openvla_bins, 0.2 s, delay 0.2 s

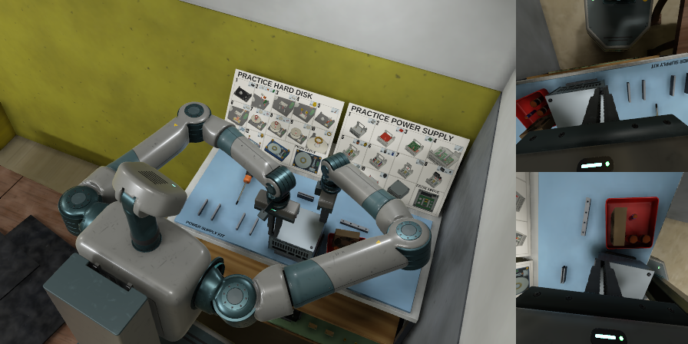R 217 147 1673, -3 63 78, -32 73 -60, 8. L 51 190 1631, -4 63 78, -91 -34 22, 8. Base. Camera 1496, 4 -63 -78

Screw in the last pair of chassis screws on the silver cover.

128 128 128 130 100 96 36 128 128 128 130 101 96 35 128 128 128
